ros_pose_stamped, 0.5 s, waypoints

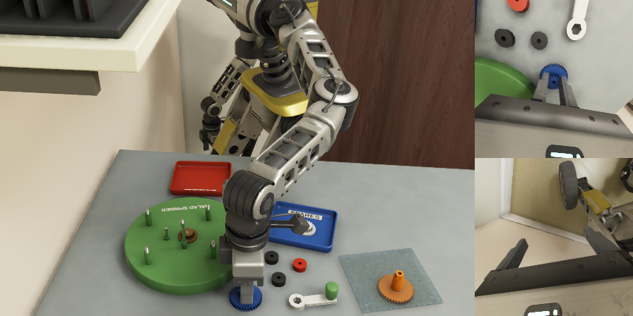R 42 -272 459, 0 0 -100, 0 100 0, 110. L 391 647 863, 0 0 -100, 44 90 0, 22. Base. Camera 660 1136 1532, -37 -73 -58, -89 45 0
right_pose: {position: {x: 0.0421, y: -0.2715, z: 0.4587}, orientation: {x: 0.000, y: -1.000, z: -0.001, w: 0.000}}
right_gripper: {position: 0.1100}
left_pose: {position: {x: 0.3906, y: 0.6473, z: 0.8625}, orientation: {x: 0.227, y: 0.974, z: 0.001, w: 0.001}}
left_gripper: {position: 0.0215}
base: {forward: 0.0000, left: 0.0000, turn_left: 0.000}

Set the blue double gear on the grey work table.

right_pose: {position: {x: 0.0423, y: -0.2717, z: 0.4589}, orientation: {x: 0.000, y: -1.000, z: -0.001, w: 0.000}}
left_pose: {position: {x: 0.3906, y: 0.6472, z: 0.8629}, orientation: {x: 0.227, y: 0.974, z: 0.001, w: 0.000}}
left_gripper: {position: 0.0335}
